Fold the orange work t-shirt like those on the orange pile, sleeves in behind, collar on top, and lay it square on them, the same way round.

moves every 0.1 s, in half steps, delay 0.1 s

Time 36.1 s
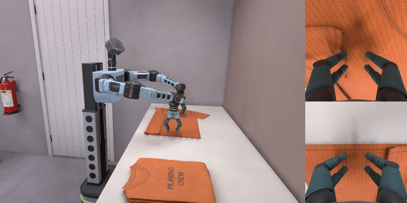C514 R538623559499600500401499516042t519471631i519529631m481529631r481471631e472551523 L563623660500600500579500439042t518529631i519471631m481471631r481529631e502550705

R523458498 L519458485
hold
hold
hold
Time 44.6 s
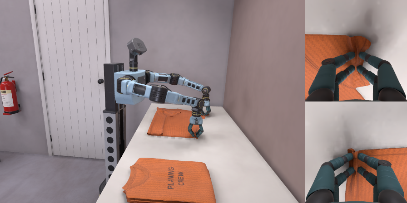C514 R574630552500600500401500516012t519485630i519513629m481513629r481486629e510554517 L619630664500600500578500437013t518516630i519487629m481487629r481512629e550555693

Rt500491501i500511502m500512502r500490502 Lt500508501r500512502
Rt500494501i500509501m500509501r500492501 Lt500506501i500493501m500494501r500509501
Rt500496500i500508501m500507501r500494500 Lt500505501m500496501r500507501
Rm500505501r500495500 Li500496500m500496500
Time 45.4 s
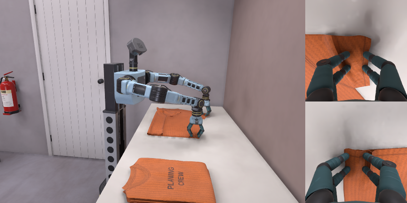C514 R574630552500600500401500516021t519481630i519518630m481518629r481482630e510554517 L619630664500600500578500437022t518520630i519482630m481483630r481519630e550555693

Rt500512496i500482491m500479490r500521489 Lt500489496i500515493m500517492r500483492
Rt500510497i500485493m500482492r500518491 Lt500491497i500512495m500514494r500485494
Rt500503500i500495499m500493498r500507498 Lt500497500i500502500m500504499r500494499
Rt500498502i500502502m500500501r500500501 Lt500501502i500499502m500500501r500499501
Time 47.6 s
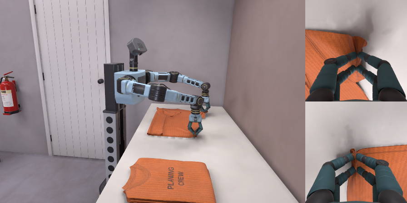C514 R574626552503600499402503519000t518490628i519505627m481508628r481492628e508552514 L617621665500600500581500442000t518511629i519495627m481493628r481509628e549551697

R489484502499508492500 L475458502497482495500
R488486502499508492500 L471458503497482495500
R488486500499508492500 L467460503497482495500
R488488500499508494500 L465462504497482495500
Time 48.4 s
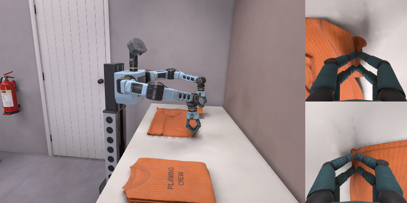C514 R571622552511599497404511527000t518490628i519505627m481508628r481492628e505550511 L609609666506600498590494458000t518511629i519496627m481493628r481509628e542545710

R492494501499504496500 L473478504498490498500
R492496501 L480484501
L488492502500496500500
hold
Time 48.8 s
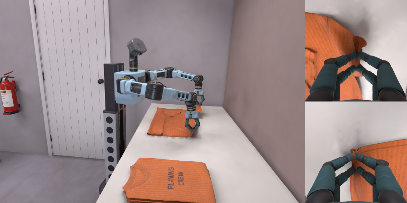C514 R570621553513599496405514529000t518490628i519505627m481508628r481492628e503549509 L605606666508600497593491463000t518511629i519496627m481493628r481509628e539543714

hold
hold
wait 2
B496494507
B490482520
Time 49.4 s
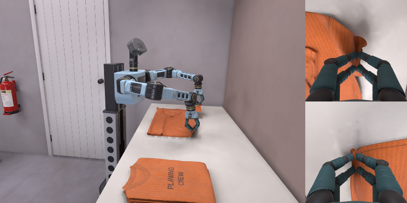C514 R570621553513599496405514529000t518490628i519505627m481508628r481492628e503549509 L605606666508600497593491464000t518511629i519496627m481493628r481509628e539543714

L494496497 B483468536
B477457549
B473449557
B472445561
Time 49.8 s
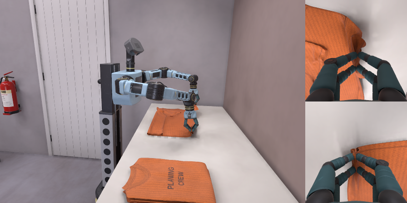C514 R567621554513599497403514521000t518490628i519505627m481508628r481492628e504549504 L592606670508600498596491472000t518511629i519496627m481493628r481509628e522543712

B473446560
B475452555
B480462544
B486474530
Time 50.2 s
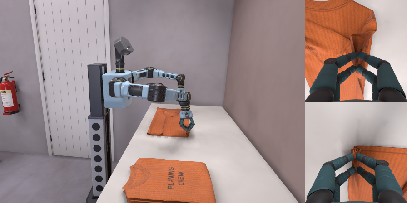C514 R561621555514599499401514504000t518490628i519505627m481508628r481492628e508549497 L565605674509600499599491488000t518511629i519496627m481493628r481509628e490543704

B494488514
hold
hold
hold
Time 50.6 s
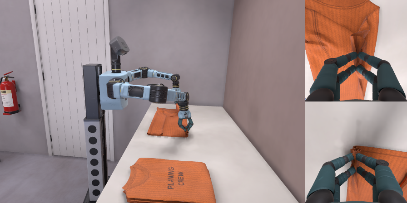C514 R559621555514599500401514499000t518490628i519505627m481508628r481492628e509549494 L557605674509600500599491494000t518511629i519496627m481493628r481509628e480543700

hold
hold
hold
hold
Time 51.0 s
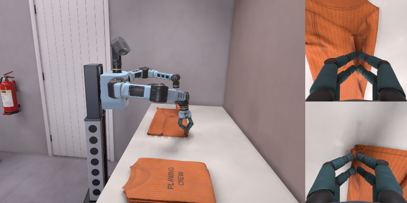C514 R559621556514599500401514499000t518490628i519505627m481508628r481492628e509549494 L557606674509600500599491494000t518511629i519496627m481493628r481509628e480543700

hold
hold
hold
hold
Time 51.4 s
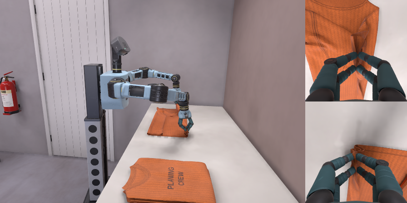C514 R559621556514599500401514499000t518490628i519505627m481508628r481492628e509549494 L557606674509600500599491494000t518511629i519496627m481493628r481509628e480543700

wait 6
R494500499501500496500 L492500499500496498500
R492500499501502494500 L486504500501492494500
R488500498500504490500 L480506501501488492500
R486500498500504488500 L477510502500486488500
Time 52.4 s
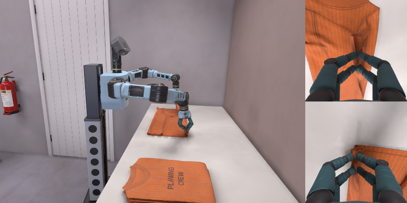C514 R559621556515599500401515499000t518490628i519505627m481508628r481492628e509549494 L557606674509600500599491495000t518511629i519496627m481493628r481509628e480543701

R484502499500504486500 L475512502500484488500
R484504497500504486500 L471516501500482486500
R482506499499506484500 L471518501501480484500
R482506499499506482500r500535474 L469520501501480484500
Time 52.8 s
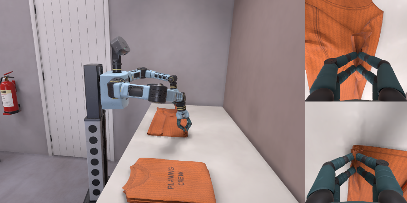C514 R557622556522598500402522501000t518490628i519505627m481508628r481492628e508549492 L554608675516599501599484503000t518511629i519496627m481493628r481509628e475544704

R482506499499506482500 L469522501499478484500
R482506499499506480500 L469524501499478484500
R482506499499506482500 L471526501501478484500
R482508499499506482500 L474528500503480484500
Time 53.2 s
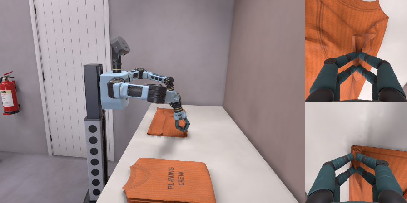C514 R555623555531595498405531504000t518490629i519505627m481508628r481492629e507549490 L550611675524597504596476514000t518511629i519496627m481493628r481509628e468546707

R484508497499506484500 L476528500505482485500
R486508498499506484500 L476530498504484487500
R488506498499506484500 L478530498504484487500
R486508500500506486500 L480530499504486487500m500533475
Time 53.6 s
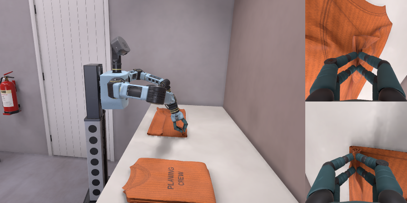C514 R553624555539592496408540507000t518489629i519505627m481508628r481492629e506550489 L546616676531595508592468523000t518511629i519496627m481493628r481509628e464548709

R488508500500506486500 L482528499502486488500
R488508500500506488500 L484526499502488488500
R492506499500504490500 L486522498502490490500
R492504499499504492500 L488520498503492492500
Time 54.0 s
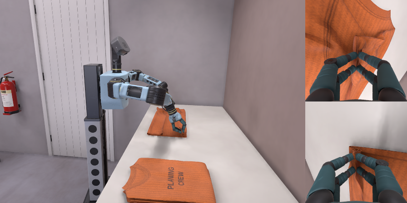C514 R552625555546589495412546510000t518489629i519505627m481508628r481492629e506551489 L544620676537592512588461529000t518511629i519496627m481493628r481509628e462550710

R494502499499502494500 L492512499501494494500
hold
L496502499500498498500
hold
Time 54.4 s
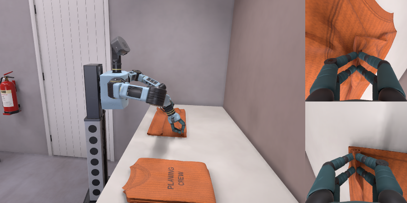C514 R551626555549587494414550511000t518489629i519505627m481507628r481492629e506552489 L543623676539591515585458532000t518511629i519496627m481493628r481509628e461551710

hold
hold
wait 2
R494500499 L494498497
R488500500 L490500496500498500500
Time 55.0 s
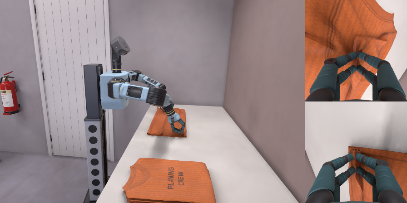C514 R551626555549587494414550511000t518489629i519505627m481507628r481492629e506552489 L542623676539591515585458532000t518511629i519496627m481493628r481509628e461551710

R482500501 L486500498
R480500501 L484500497500496500500i500530477
R486500500501500506500t500517491i500478486m500475484r500526483e502492502 L488500498499498504500t501483491i500522486m500525484r500474484
R492500499502500512500t500502499i500498499m500496498r500506497 L492498499496498510500t501497499i500502499m500504498r500494497
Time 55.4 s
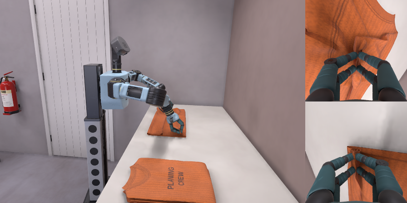C514 R548626556549587494414550510000t518489629i519505627m481507628r481492629e506552489 L541623676539591515584458533000t518511629i519496627m481493628r481509628e460551710

R498500500503500521500t500491502i500513504m500511503r500490502 L498498498493500517500t500508502i500486504m500488503r500510502
R502498498504500527500t500490502i500516504m500514503r500487502 L500498498490500523500t500510502i500483504m500485503r500513503
R502498498505500533500t500487502i500520503m500518503r500483502 L502498500489500529500t500512502i500481503m500482503r500517503
R502498498506500539500t500493501i500511501m500510501r500490501 L502498500489500533500t500506501i500490501m500490501r500509501
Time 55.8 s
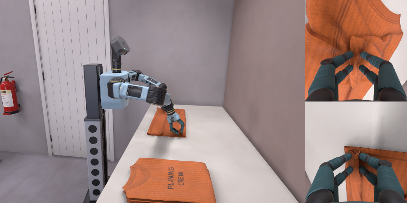C514 R548626556540592494409540511020t518481630i519517631m481517631r481483630e506551489 L540624675531594512588467535020t518519631i519483631m481483631r481517630e461550710

R502496498507500544500t500495500i500507500m500507500r500493500 L500498500488500535500t500505500i500493500m500493500r500507500
R504498499507500544500t500495500i500505500m500505500r500494500 L500498500486500534500t500505500i500494500m500495500r500505500
R504496499507500544500m500504500e508504512 L500498500486500534500t500505500m500495500r500505500e544490481
R504498501507500544500t500495500i500505500m500505500r500495500 L502498500486500534500t500505500i500495500m500495500r500505500
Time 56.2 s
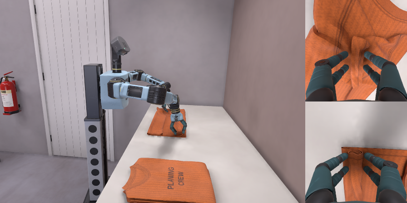C514 R548626555516599498402516512039t518472631i519527631m481527631r481472631e507551491 L540624676511599505592488536039t518527631i519473631m481473631r481527631e468549707

R502496500505500541500 L502498498487500532500t500504500i500496500r500504500
R502498500506500536500 L502496498489500529500
R500498500504500525500 L500498498492500521500
hold
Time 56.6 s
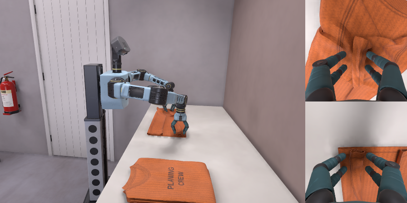C514 R549626556497600500401497512045t518469631i519531631m481531631r481469631e509552493 L540624675497600499593503537045t518531631i519470631m481470631r481530631e473548705

hold
hold
hold
hold
hold
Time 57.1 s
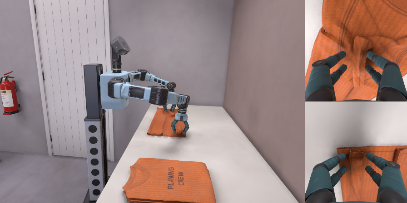C514 R549626556493600501401493512045t518469631i519531631m481531631r481469631e509552494 L540624675493600498593507537046t518531631i519469631m481470631r481531631e475548704

hold
hold
L498500500
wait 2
R496500499501500506500 L496502499497500506500
R494502499502500512500 L494504497494500509500
R488502500503500517500 L487504494493500515500
R482502501503500519500 L481502491493500517500
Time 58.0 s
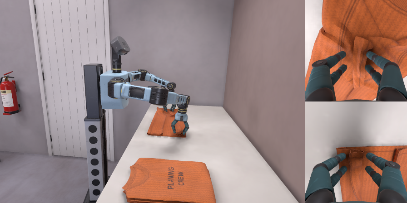C514 R548626556491600501401491512045t518469631i519531631m481531631r481469631e509553495 L540624676491600497593509537046t518531631i519469631m481470631r481531631e476549704

R471500501501500516500 L472500487493500515500
R465498502502500514500 L466498486496500513500
R461496504 L460498485496500510500
R459496505501500506500 L456498485
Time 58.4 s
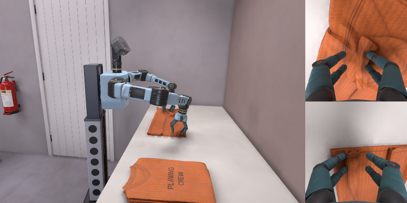C514 R545626556482598502402482512045t518469631i519531631m481531631r481469631e510554495 L537625674483598493591518536046t518531631i519469631m481470631r481531631e476549703

R457498505 L456498483
R457500503 L456498483
R457500503 L457498481
R457500503 L456498483
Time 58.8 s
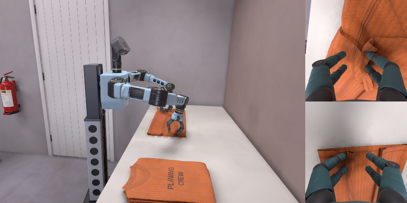C514 R539626557480598502403479512045t518469631i519531631m481531631r481469631e509554493 L530625672481598493591521536046t518531631i519469631m481470631r481531631e473549705

R457500505 L454498482
R455500505 L454498482
R455500505 L454498482
R457496505e495490491 L457496481
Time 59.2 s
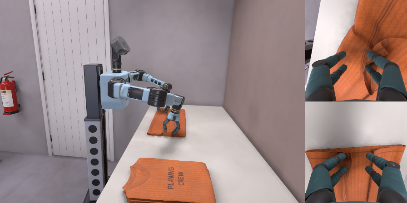C514 R531626558480598502403479512045t518469631i519531631m481531631r481469631e507554491 L523624669481598492591520536046t518531631i519469631m481470631r481531631e468550708

R457488503501500496500e494484489 L456488483500500498500
R459476503499500492500e492482487 L458478483503500492500
R463460504498500488500 L462464486504500488500
R467446503498500486500 L466454486507500485500
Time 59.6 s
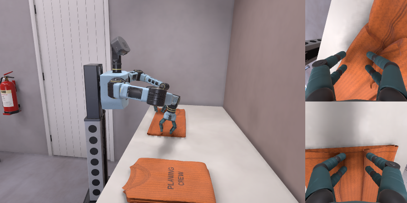C514 R526625559481598502403481512045t518469631i519531631m481531631r481469631e506552489 L517623667482598493591519536046t518531631i519469631m481470631r481531631e464550709

R473436502497500483500 L474444488507500483500
R480434501497500483500 L479444490507500485500
R486450500498500488500 L487456494504500488500
R492470501499500492500
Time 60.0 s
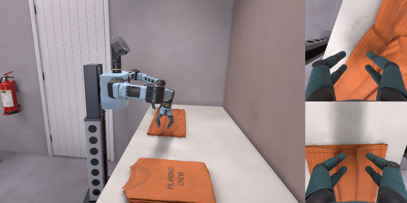C514 R522615559491600501401491512045t518469631i519531631m481531631r481469631e504547486 L513615665492600497593509537046t518531631i519469631m481470631r481531631e456549711

hold
hold
hold
hold
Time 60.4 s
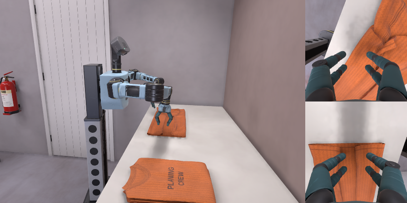C514 R521613559493600501401493512045t518469631i519531631m481531631r481469631e504546486 L513613665493600497593507537046t518531631i519469631m481470631r481531631e455549711

R500500498500494500500t500498500i500502500m500502500r500498500 L514498511500502502500
R506500499500490500500 L531498523499502506500
R511502498500484500500 L550500539496504512500e538484488
R514502498500478500500 L561504549495506515500e553486485
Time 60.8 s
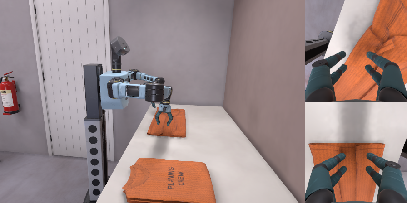C514 R521613559493600501401493510048t518468631i519532631m481532631r481468631e504546486 L514613666492600497593508536046t518531631i519469631m481470631r481531631e456549711

R516502499502474498500 L570504554495508517500
R516504499502472498500 L572506555495510517500
R518504499502470498500 L568510552495510519500
R520504499500468498500 L563512545493510519500
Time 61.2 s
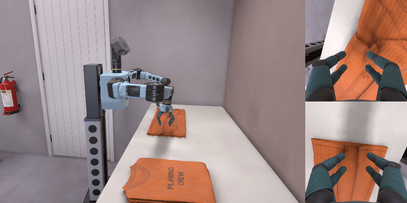C514 R524613559494600500400494498049t518467631i519532631m481533631r481467631e505546487 L524613674483598494593518532046t518531631i519469631m481470631r481531631e465547709

R523504498500466498500 L551516535495508519500
R525504498500464498500 L541518523495508517500
R525504498502462498500 L530522513
R525504498502460498500 L523526508499504508500
